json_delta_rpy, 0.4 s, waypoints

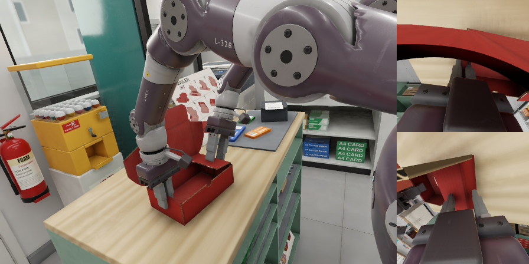R 564 -48 77, 0 47 -88, 1 -88 -47, 43. L 565 160 49, -1 0 -100, 1 -100 0, 11. Base. Camera 117 446 432, 67 -65 -37, -73 -67 -14

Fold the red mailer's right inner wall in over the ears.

{"right": {"position": {"x": -2.3, "y": 15.1, "z": -29.1}, "rotation": {"roll": -19.3, "pitch": 0.1, "yaw": 0.3}, "grip": 0.51}, "left": {"position": {"x": -0.5, "y": 0.1, "z": -3.1}, "rotation": {"roll": 0.1, "pitch": 0.3, "yaw": 0.1}, "grip": 0.00}}
